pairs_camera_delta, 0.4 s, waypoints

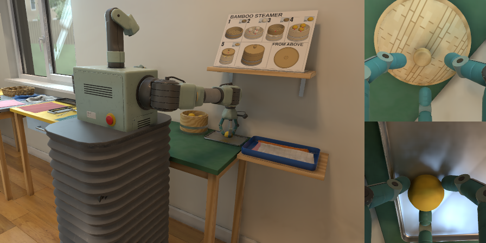R 268 69 1439, -1 97 25, -89 10 -44, 45, tips 0 -30 147, 27 16 147, -27 16 147. L -280 -107 1735, -2 96 28, -45 -26 85, 54, tips 0 35 147, 30 -17 146, -30 -18 147. Base. Camera 484, 3 -96 -28

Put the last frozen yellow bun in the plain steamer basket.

R: position x=+0 y=+0 z=+0 grip=-18 thumb thumb_x=+0 thumb_y=+6 thumb_z=-1 index index_x=-7 index_y=-5 index_z=-2 middle middle_x=+7 middle_y=-5 middle_z=-2 | L: position x=+0 y=+0 z=+0 rotation rx=+0.0 ry=+0.0 rz=+0.1 grip=+1 thumb thumb_x=+0 thumb_y=+0 thumb_z=+0 index index_x=+0 index_y=+0 index_z=+0 middle middle_x=+0 middle_y=+0 middle_z=-1 | base forward=+0 left=+0 turn_left=+0.0
